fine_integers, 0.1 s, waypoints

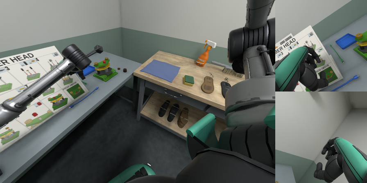R 482 -234 592, 75 0 -66, 66 0 75, 15, tips 17 26 106, 17 68 108, 6 44 74, -10 40 66, -21 39 59. L 622 8 166, 32 1 -95, -84 -45 -30, 15, tips 17 -25 107, 17 -68 108, 7 -43 75, -10 -40 66, -21 -39 60. Base. Head -30 38. Camera 125 -44 456, 60 -40 -70, -50 -86 6
48178,-23376,59186,17152,17238,7738,1508,1739,2578,10632,1712,6769,10778,635,4404,7411,-977,4025,6593,-2149,3945,5915,62211,755,16609,-24963,15336,-4059,1520,1714,-2549,10656,1720,-6809,10771,653,-4328,7451,-991,-4011,6613,-2137,-3946,5953,0,0,0,-5309,6689

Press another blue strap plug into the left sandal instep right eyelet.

48215,-23347,59142,17108,17263,7600,1496,1733,2556,10634,1770,6766,10713,634,4406,7423,-983,4028,6608,-2061,3951,5917,64437,-2659,9798,-25436,15164,-3774,1534,1680,-2528,10661,1671,-6813,10764,652,-4329,7461,-996,-4027,6557,-2118,-3947,5957,2,-1,0,-5269,6645
